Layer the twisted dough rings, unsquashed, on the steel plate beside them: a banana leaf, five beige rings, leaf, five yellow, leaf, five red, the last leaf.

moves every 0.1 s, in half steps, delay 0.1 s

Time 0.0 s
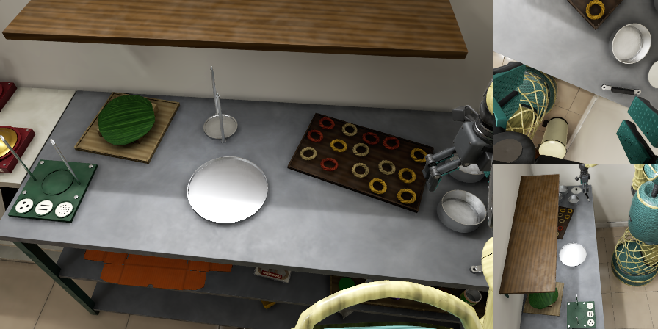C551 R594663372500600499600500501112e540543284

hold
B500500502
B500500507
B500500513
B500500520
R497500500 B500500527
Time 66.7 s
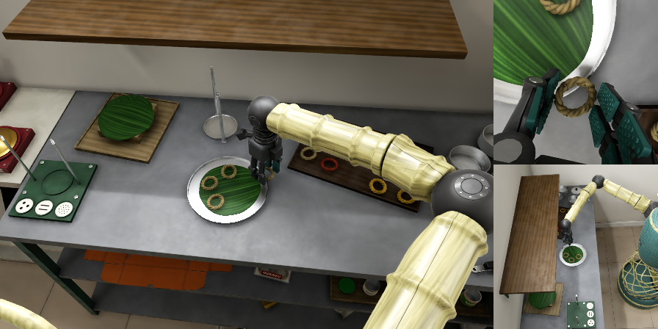C551 R494723426500600500568500573047e580639344

R444510492
R462504495
R479502497
hold
hold
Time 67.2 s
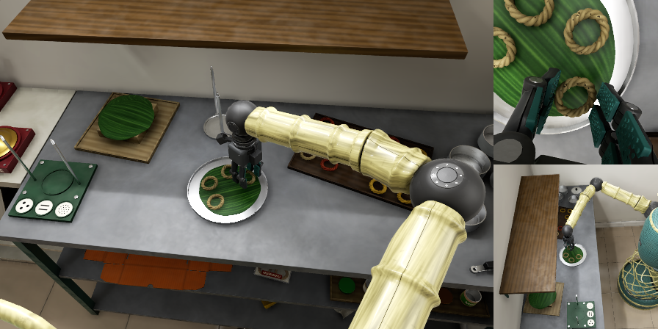C551 R483725425500600500568500573047e572639349

hold
hold
R500504500
R500512500
R500524500
R500532500e501520504
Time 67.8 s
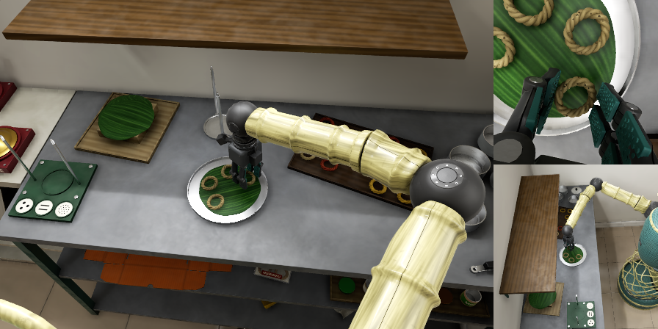C551 R483726425500600500568500573047e572639349

R500526500
R500516500500500500513
hold
R499502498
hold
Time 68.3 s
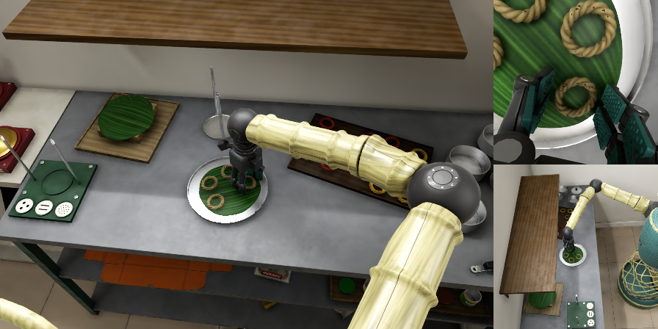C551 R483732425500600500568500573060e572642350

hold
hold
R498490501
R500478500
R500468500
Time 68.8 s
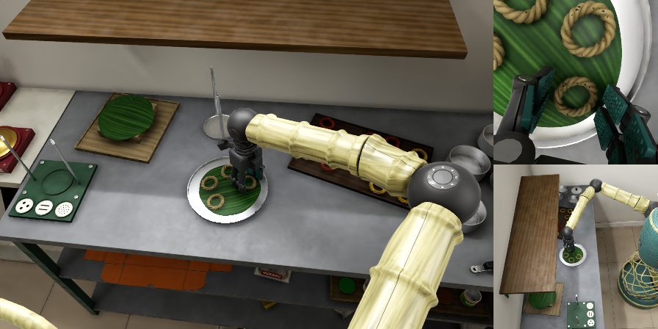C551 R483731425500600500568500573060e572642350

R503464500
R514466507e506488492
R530472514500502500500e514494488
R548482523e520502486
R559490529500502500500e522508486
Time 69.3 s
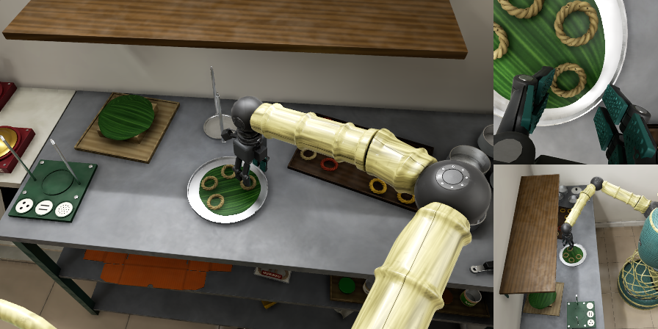C551 R488723427500600500569500573060e574638348

R572498536e524510485
R584500541500502500506e524510485
R591500543500504500500e524508482
R593498545e521508485
R591500543502504499500e520510486
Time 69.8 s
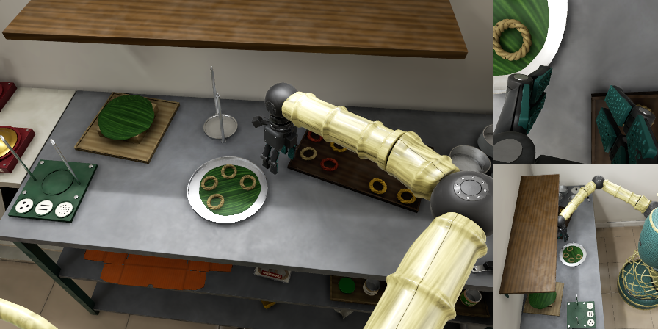C551 R509722437499600499570501571066e580641344

R587502542e515510490
R576504535e510510494
R561502529502502499500e507510496
R545502522e503508500
R533500517e501508502
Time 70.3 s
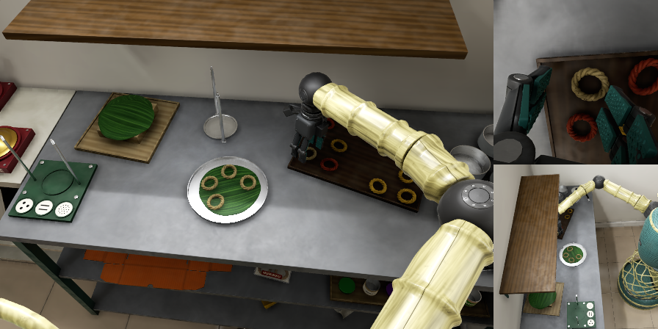C551 R530723447499600500572501570066e584644341

R518498509e500504503
hold
hold
hold
R497502500
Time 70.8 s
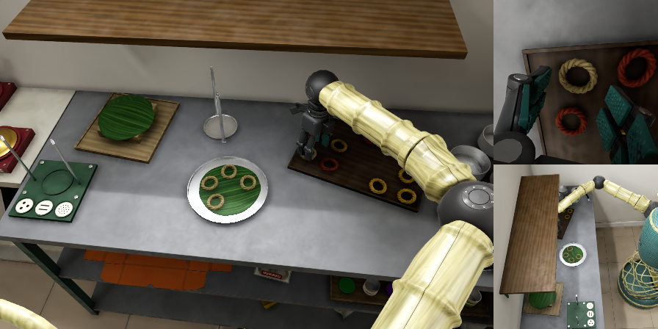C551 R533723449500600500572500570066e584644341

R496508501
R496518501
R498526501
R500532500
R500530500
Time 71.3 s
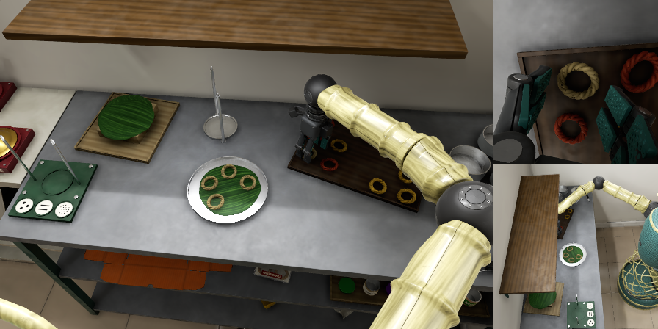C551 R533727449500600500572500570066e584646342

R499520498
R499508498
R500502500
hold
R497500500499500498484
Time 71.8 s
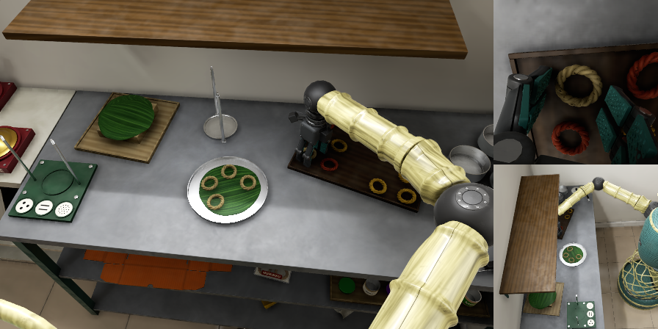C551 R533731449500600500572500570066e584647343

hold
hold
hold
hold
hold
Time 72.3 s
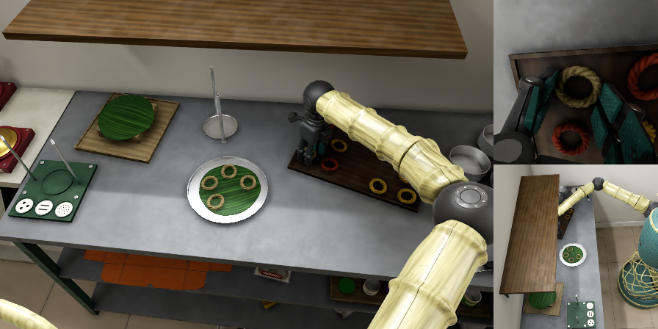C551 R533731449500600500572500570052e583647343

R500498500
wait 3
R499490498
R499480498e503498497
R499470498
R495468497
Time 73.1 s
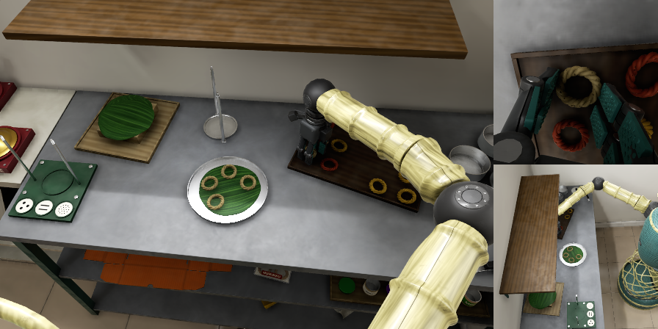C551 R533729449501600500572500570051e584647343

R483468489500502500500
R471474478500504500500
R458484465500504500500
R446494457500504500500e506492492
R431500446500506500500e506492492
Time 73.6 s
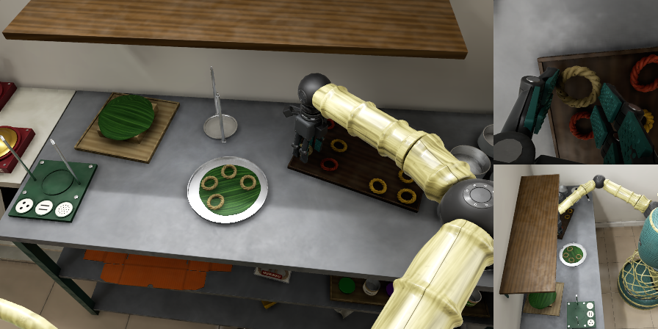C551 R527722444500600500573500568051e585642341

R422500438498506501500e503490495
R418498433498506501500e499488498
R416498432498508501500e494488502
R416500432498508501500e491488505
R418502433498506501500e487484506
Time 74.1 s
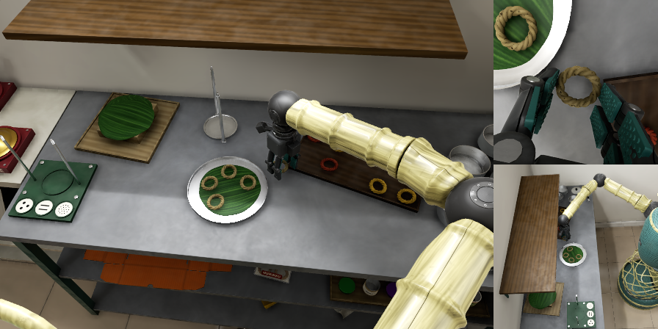C551 R507722428500600500577499563051e585639340

R418504433498506501500e482486510
R420504436500506500500e480490514
R431508446500506500500e483496514
R443512454498504501500
R456512466498504501500
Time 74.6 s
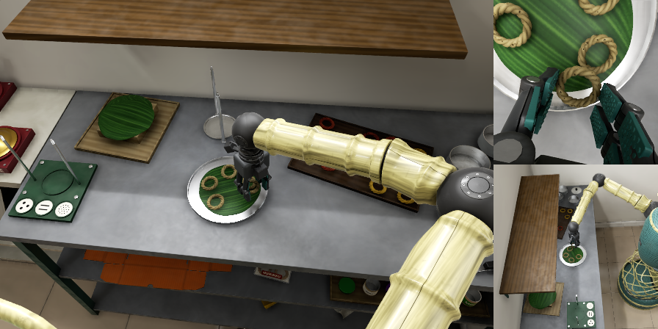C551 R486723411501600501581499559051e580636342

R469506476
R484502487
R495500497
hold
hold
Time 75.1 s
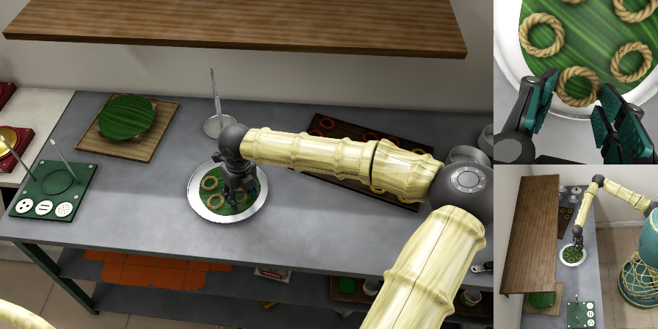C551 R479725405500600500582500557051e578635344

hold
R500504500
R500512500
R500524500e501518504
R500532500
R502528499
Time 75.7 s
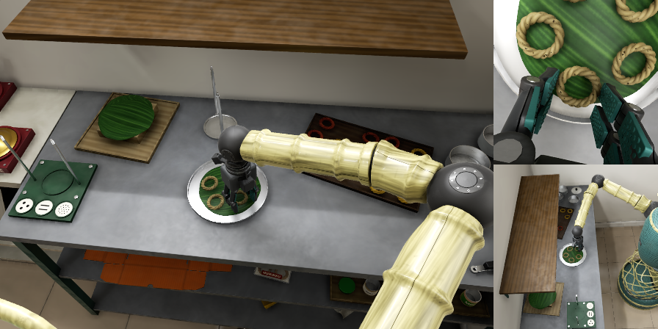C551 R479728405500600500582500557051e578637345

R500516500500500500512
R499506498
hold
R500500500
hold
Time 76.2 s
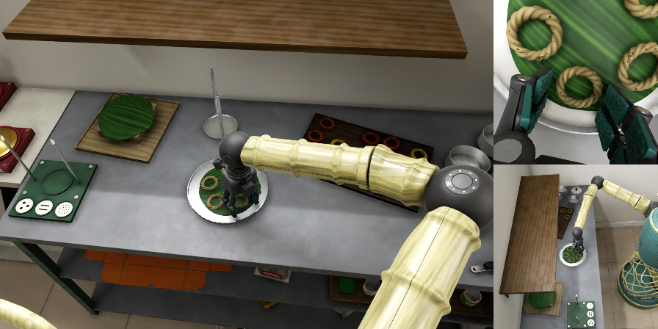C551 R479732405500600500582500557063e577639346

hold
R500484500
R500468500
R499448498e504480492
R497438500e504474489
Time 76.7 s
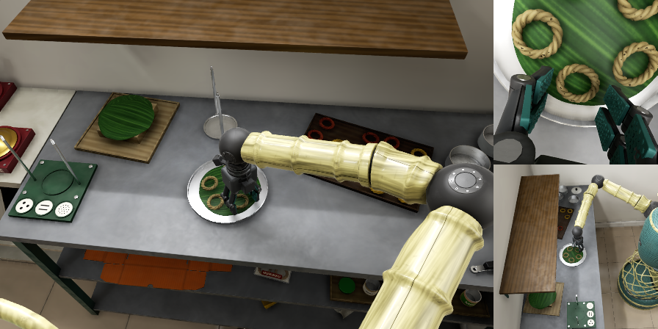C551 R479728405500600500582500557063e578637345

R495434504500502500500e502474490
R488440507498506501500
R476456518498512504500
R464474528501516507500
R453490537501522510500e468504524
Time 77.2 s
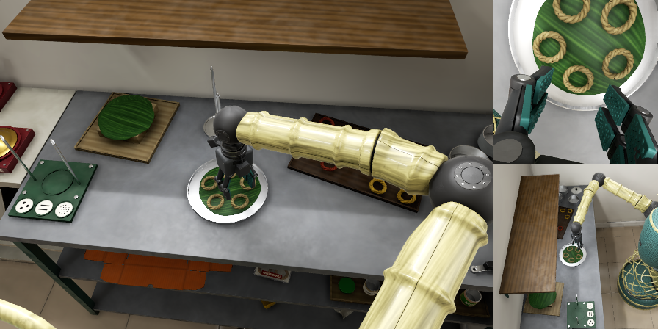C551 R476713408498600500585502552063e576630344

R444498545500528513500e466514528
R434500553500532513500e457514533
R430498556502534514500e453514534
R428500558502534514500
R428500558501536517500
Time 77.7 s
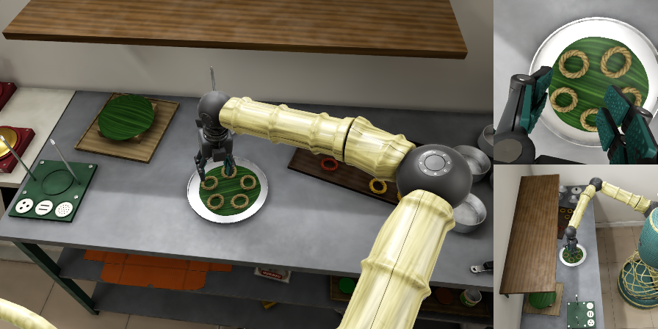C551 R459712422487599502596512526063e566633352

R428498558501536517500e449510530
R428500558503534516500e451516528
R428500558503534516500e448514528
R430500559503536516471e447512527
R428498558502536514500e445514525
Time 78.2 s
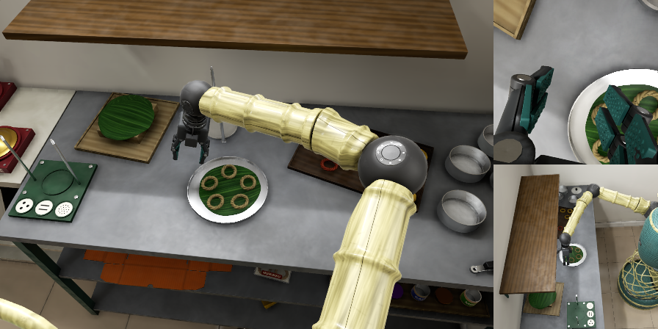C551 R440712437475596509596526495063e551636360

R428500558502536514500e441510523
R428500558503536516500e438508523
R430498559503536516500e439508520
R431498558503534516500e439514520
R434500555502534514500e439514517
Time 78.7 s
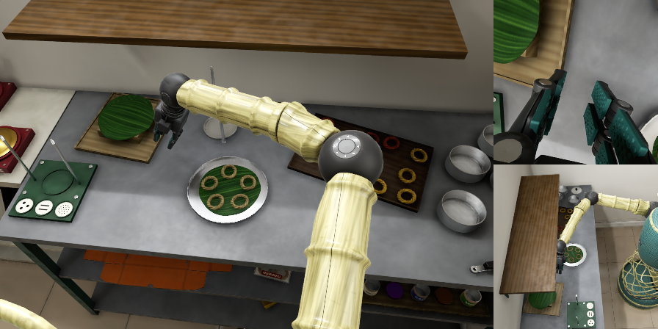C551 R421712453467592519585538464034e534639367

R442500549503530513500
R450500540503524510500
R463498531502518509500
R474500522502514506500
R488500513503508503500
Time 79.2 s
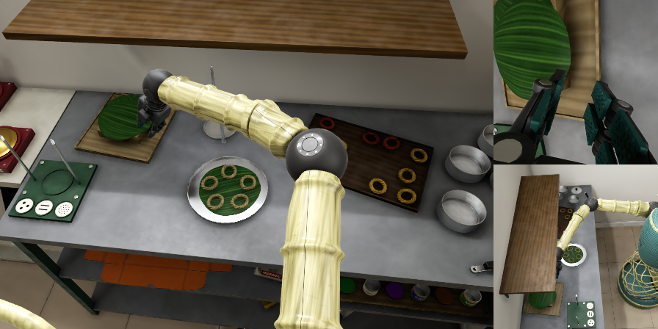C551 R408712464463589527571546446034e520641371

hold
hold
hold
hold
hold
R500502500501500502500
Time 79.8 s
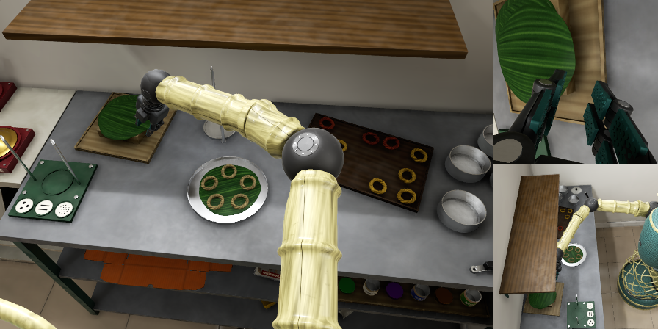C551 R407712465463588529569547445034e518641371

R498506501504500505500
R495516507506496510500
R496524511510494515500e528540502
R496530514514494520500e534548503
R494534515515494521500e537554500
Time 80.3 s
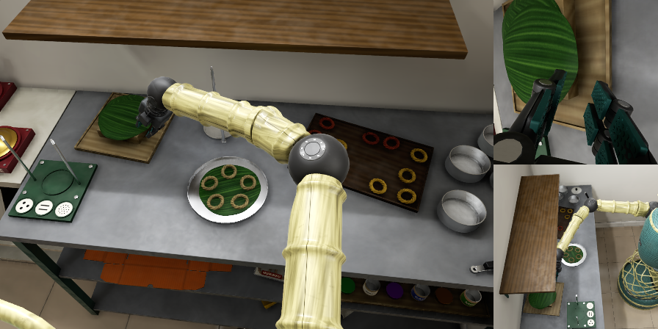C551 R406716467455583533567556450034e521645371

R493534514515494521500
R494534515515494521500
R493528514513494518500
R490520513509496514500
R482508515
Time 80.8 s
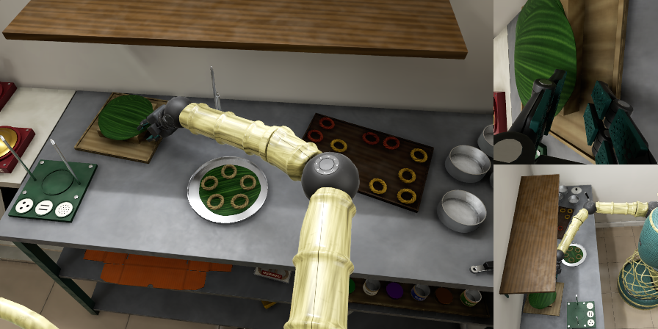C551 R404725471439569540557572462034e528659371

R474498516503500503500
R478484511
R490476506
R497474503e496490501
R498482501e503496497
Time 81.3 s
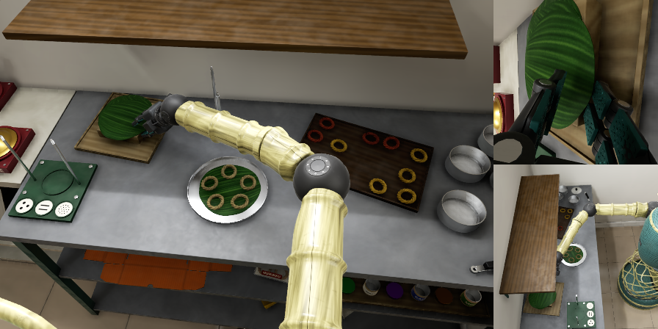C551 R400722474438567541556574463034e524661372

R499492498e500498500
Re503498500
hold
R501498502500500500466
hold
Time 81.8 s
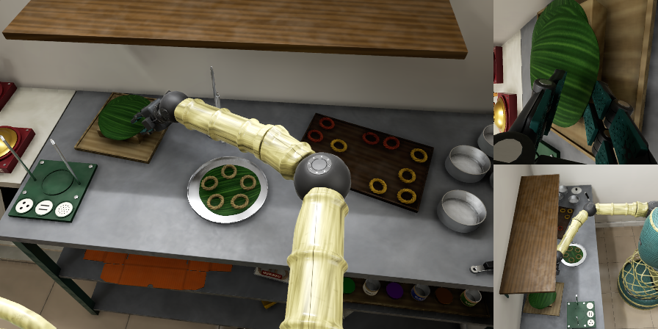C551 R400720474438567541556574463034e525660372

hold
hold
hold
hold
R502494499
R505482496503498503500
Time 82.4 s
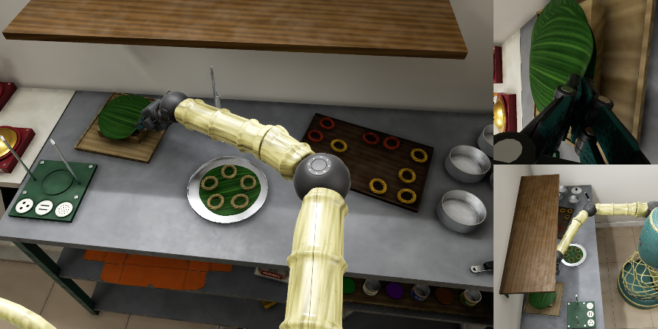C551 R400720474438567541556574463002e524661372

R509456492504494507500
R517434489505490509500e541500489
R524416488506488510500e548502489
R526408484506486513500e552508487
R527402485507486515500e548502489
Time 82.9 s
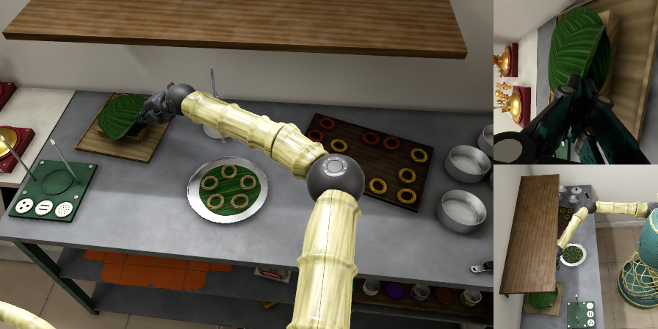C551 R403707472432562539553579469002e532660370

R524410482507486515500e545510488
R529420481506488513500e544512487
R533436474505490509500e547508484
R541464458502492506500e556508479
R551476449502494506500e573500472
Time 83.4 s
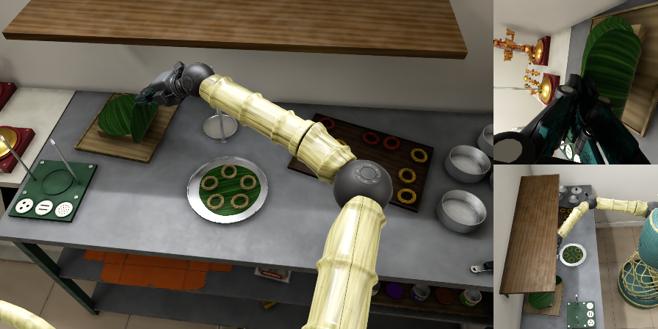C551 R411685467421551534547586479002e545661366

R562492434501494504500e584502463
R572492427500494503500e590500455
R575500421500494500500e591508450
R575494421500494500500e590508445
R573494423498494501500e589512441
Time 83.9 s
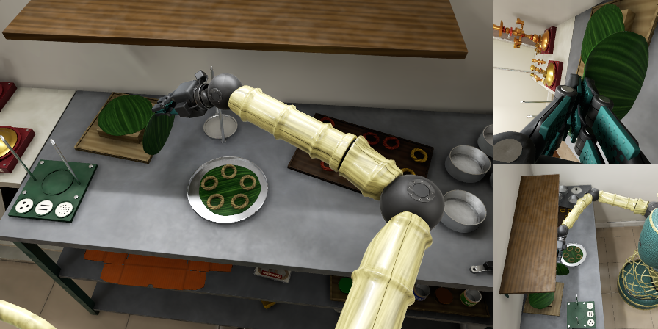C551 R428681449418548532545588483002e568660355

R572496424500494503500e582512439
R567510428e572514442
R559518437498496501500e563522447
R542520457e543520458
R525528471500496500500
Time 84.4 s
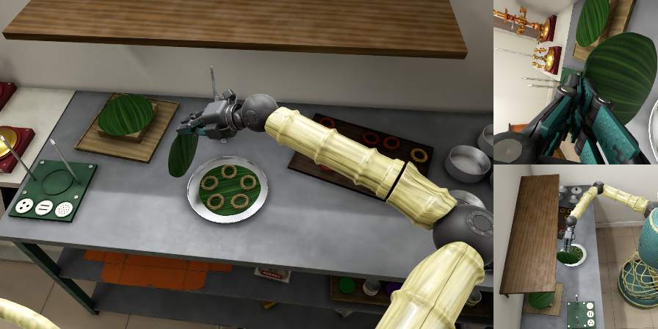C551 R447681430417547529544588485002e589663340

R511526485
R505508496
hold
hold
R498502501
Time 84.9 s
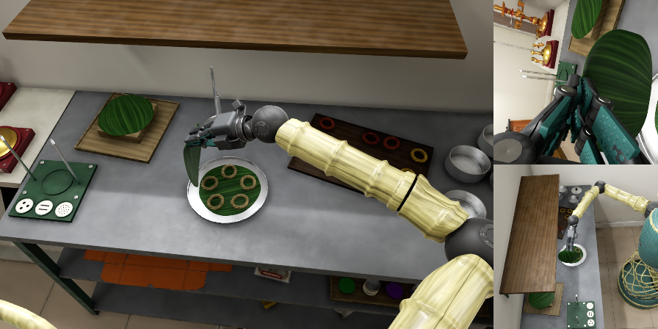C551 R450685426416547528544588486002e593666336

hold
hold
hold
hold
hold
